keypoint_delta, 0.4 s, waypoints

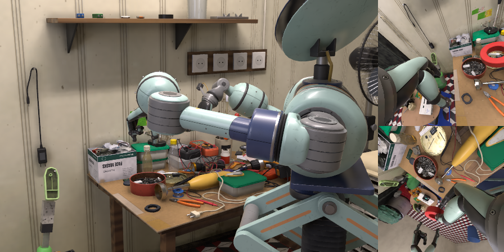R -33 366 1556, -79 11 -60, 9 99 5, 5, tips 15 32 124, 17 59 125, 6 44 63, -10 42 56. L -148 386 1413, 9 99 9, 83 -3 -56, 48, tips 15 -4 124, 15 -90 125, 6 -43 74, -10 -40 66. Camera 651, 0 23 97, 100 0 0

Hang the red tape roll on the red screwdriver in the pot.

R604515586469486556466476553t503515495i502484494m500501499r500501500 L519618524487502479488500495t500500500i500499500m500500500r500500500
